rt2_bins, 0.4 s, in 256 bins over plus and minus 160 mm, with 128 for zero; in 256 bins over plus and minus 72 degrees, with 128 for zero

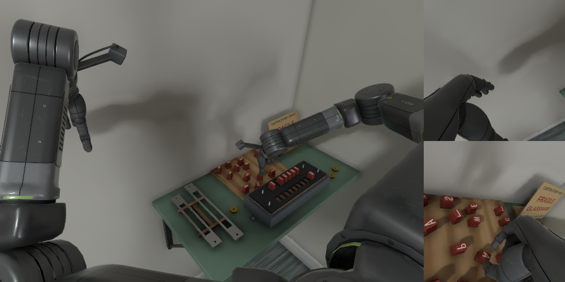R 514 -270 56, 0 -1 -100, 72 -69 0, 14, tips 15 27 124, 15 67 125, 7 44 73, -9 40 66, -21 39 60. L 556 288 414, 0 0 -100, -100 0 0, 96, tips 15 12 123, 21 -106 124, 4 -106 125, -13 -107 122, -28 -104 102. Base. Camera 18 349 704, 66 -51 -56, -61 -79 0

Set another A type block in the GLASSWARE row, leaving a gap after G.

0 129 128 118 128 128 128 227 128 131 128 128 127 128 128 128 129 128 128 128 128 128 128 128 128 128 128 128 128 0 128 128 128 128 128 128 128 128 128 128 128 128 128 128 128 128 128 128
